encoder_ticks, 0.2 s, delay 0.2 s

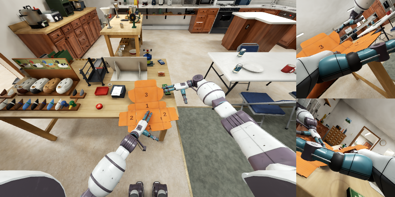R joints 53 31 -39 52 113 -82 -99, 733 -213 857, 3 47 -88, -8 88 47, 119, tips 154 11 55, 38 171 128, 6 172 141. L joints -6 19 -28 113 -10 -29 21, 475 23 743, 41 -16 -90, -83 35 -44, 119, tips 154 -11 55, 37 -174 124, 7 -182 132. Torso joints 559. Base. Head 0 50. Camera 116 -1 1535, 64 0 -76, 0 -100 0
2651,2403,1599,2642,3334,1114,919,119,154,11,55,38,171,128,6,172,141,1976,2261,1731,3338,1930,1714,2282,119,154,-11,55,37,-174,124,7,-182,132,559,0,0,2048,2047,2617

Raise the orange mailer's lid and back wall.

2657,2407,1596,2654,3330,1106,928,119,154,10,55,39,173,125,6,172,141,1995,2270,1717,3336,1956,1663,2278,119,154,-10,56,37,-175,123,9,-162,148,558,0,0,2048,2047,2616
